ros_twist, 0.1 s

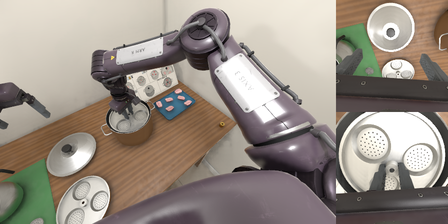R 541 17 133, 0 0 -100, -65 76 0, 23. L 516 323 282, 0 0 -100, 0 -100 0, 110. Base. Camera 127 -25 623, 58 -22 -79, -36 -93 0

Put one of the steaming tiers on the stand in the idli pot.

right_twist: {linear: {x: 0.008, y: -0.004, z: -0.163}, angular: {x: 0.00, y: 0.00, z: 0.00}}
right_gripper: {position: 0.013}
left_twist: {linear: {x: 0.000, y: 0.000, z: 0.000}, angular: {x: 0.00, y: 0.00, z: 0.00}}
left_gripper: {position: 0.110}
cmd_vel: {linear: {x: 0.000, y: 0.000}, angular: {z: 0.00}}
